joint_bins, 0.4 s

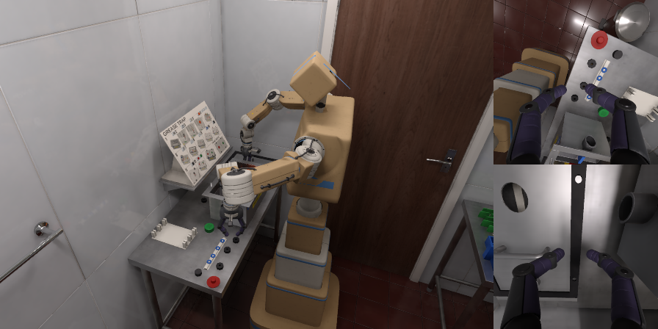R joints 81 28 -127 66 -48 8 48, 432 -336 85, 0 0 -100, 8 100 0, 34, tips 0 -26 146, 0 24 147. L joints 106 60 -125 129 -69 -7 -6, 276 359 226, 0 0 -100, 95 33 0, 28, tips 0 23 146, 0 -22 147. Torso joints 643. Base. Camera -60 1221 1173, 25 -80 -55, -95 -30 0

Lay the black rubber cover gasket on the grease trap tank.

105 113 126 93 141 135 120 69 128 128 128 128 128 128 128 128 128 128 128 128 128 56 128 128 128 128 128 128 128 128 128 128
